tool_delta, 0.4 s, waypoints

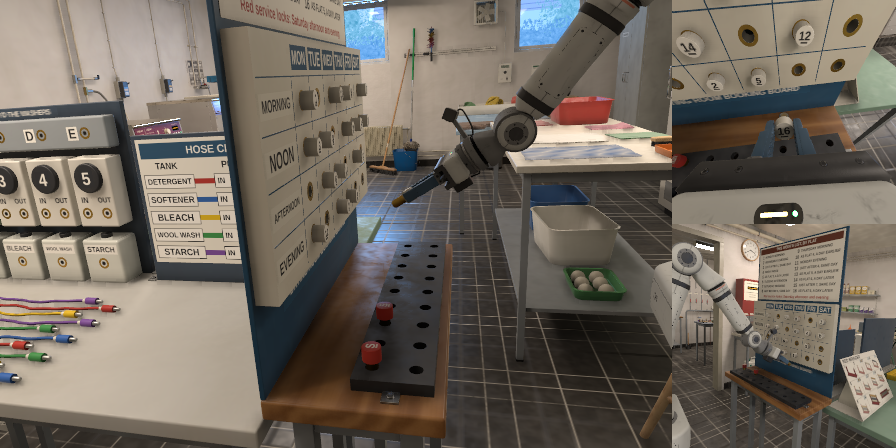R 136 227 945, -80 54 28, 31 -3 95, 25. Camera 1249, -2 28 96, 100 7 0

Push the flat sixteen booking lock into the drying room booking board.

R540538545507555506475
